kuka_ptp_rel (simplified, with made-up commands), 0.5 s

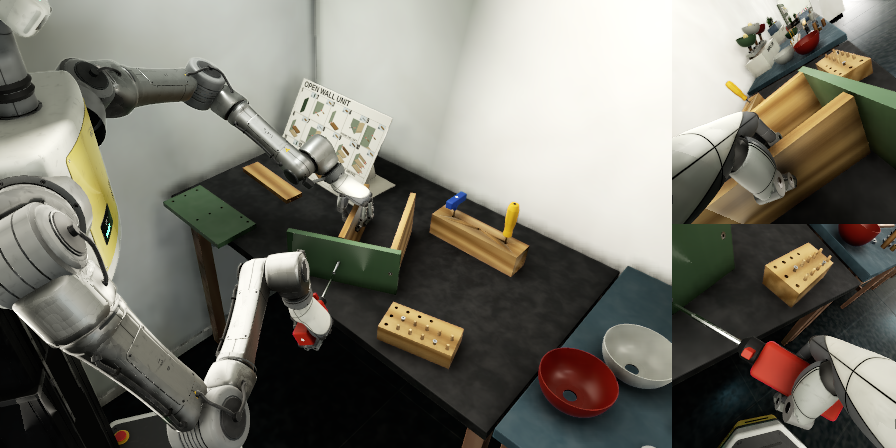R joints 23 14 -61 101 14 -96 105, 460 11 770, -30 32 -90, 75 -51 -43, 0, tips 17 39 130, 23 56 131, 6 49 130, -11 56 129. L joints 48 60 -80 91 50 -22 28, 675 295 843, 5 -2 -100, -82 57 -5, 10, tips 16 -32 134, 27 -57 136, 6 -57 135, -11 -57 132. Torso joints 823. Base. Camera 313 -802 1736, 21 76 -61, 96 -26 0

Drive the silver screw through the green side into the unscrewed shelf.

R: PTP_REL {A1 0.37, A2 -0.51, A3 0.00, A4 -0.77, A5 0.07, A6 0.15, A7 0.00}
L: GRIP(0.0)
